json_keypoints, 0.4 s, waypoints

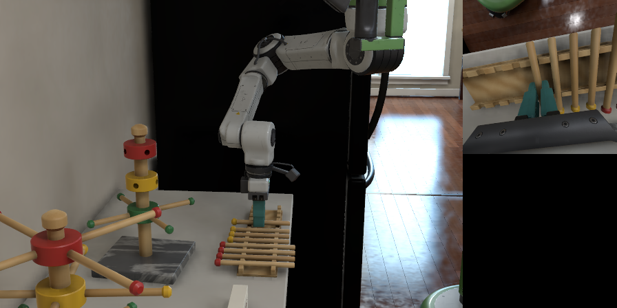R 586 -81 34, 0 0 -100, 33 94 0, 11. Base. Camera 1017 1441 671, -22 -93 -28, -97 23 -1
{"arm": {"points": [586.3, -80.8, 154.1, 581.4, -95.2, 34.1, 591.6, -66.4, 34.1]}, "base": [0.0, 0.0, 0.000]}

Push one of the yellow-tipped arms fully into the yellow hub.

{"arm": {"points": [592.0, -75.7, 207.3, 589.0, -85.1, 87.3, 595.7, -66.2, 87.3]}}
